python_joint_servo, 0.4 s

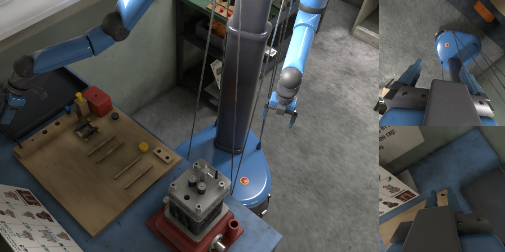R joints 42 37 51 0 -52 0, 594 -673 995, 43 -38 -82, -66 -75 0, 28. L joints 1 -44 123 0 -79 -1, 160 216 891, 0 0 -100, 0 -100 0, 94. Torso joints 836. Base. Camera 1188 216 2040, -59 -21 -78, -35 93 2
right.servo_j([0.729, 0.637, 0.885, 0.004, -0.916, -0.004])
right.gripper.move(0.028)
left.servo_j([0.017, -0.766, 2.140, 0.003, -1.372, -0.019])
left.gripper.move(0.094)
torso.move(0.836)
base.move(0.000, 0.000, 0.000)

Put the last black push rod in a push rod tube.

right.servo_j([0.727, 0.641, 0.877, 0.003, -0.908, -0.002])
left.servo_j([0.017, -0.766, 2.140, 0.002, -1.371, -0.019])
